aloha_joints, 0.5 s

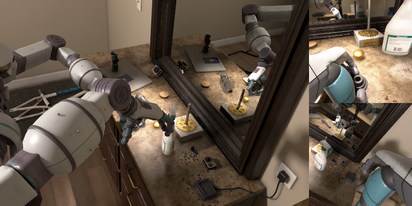R joints 29 116 20 120 102 -66 39, 578 -384 1324, 0 0 -100, 100 0 0, 119, tips 21 -14 152, 30 130 154, 6 130 155. L joints 98 50 -92 119 33 -50 100, 690 32 901, 5 -49 -87, -100 -5 -2, 24, tips 24 -27 133, 25 -89 135, 9 -54 87. Torso joints 454. Base. Camera 314 -1003 2052, 32 68 -66, 92 -38 5
[1.705, 0.868, -1.602, 2.077, 0.581, -0.876, 1.746, 0.20, 0.024, -0.027, 0.133, 0.025, -0.089, 0.135, 0.009, -0.054, 0.087, 0.506, 2.031, 0.357, 2.088, 1.784, -1.151, 0.684, 1.00, 0.021, -0.014, 0.152, 0.030, 0.130, 0.154, 0.006, 0.130, 0.155, 0.454, 0.000, 0.000, 0.000]

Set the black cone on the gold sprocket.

[1.720, 0.871, -1.592, 2.089, 0.605, -0.890, 1.737, 0.08, 0.025, -0.035, 0.131, 0.026, -0.081, 0.132, 0.009, -0.054, 0.080, 0.506, 2.031, 0.357, 2.088, 1.784, -1.150, 0.684, 1.00, 0.021, -0.014, 0.152, 0.030, 0.130, 0.154, 0.006, 0.130, 0.155, 0.455, 0.000, 0.000, 0.000]
